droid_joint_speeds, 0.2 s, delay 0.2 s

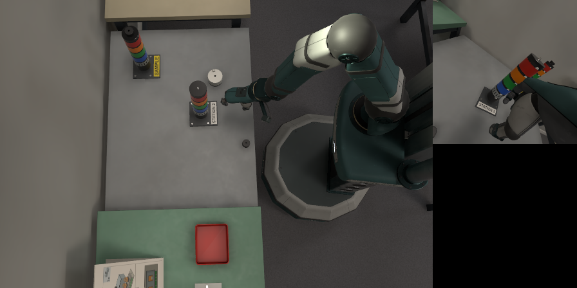R joints 7 27 141 -26 1, 468 -31 169, 0 1 -100, 99 -12 0, 32, tips 15 14 124, 15 79 125, 6 44 74. Torso joints 709. Base. Camera 482 402 1478, 3 -22 -98, -99 -11 0

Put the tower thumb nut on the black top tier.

[-0.04, 0.41, 0.04, -0.54, 0.70, 0.66, 0.000, 0.000, 0.000, 0.000, 0.000, 0.000, 0.000, 0.000, 0.000, 0.000, 0.000, 0.000, 0.00]
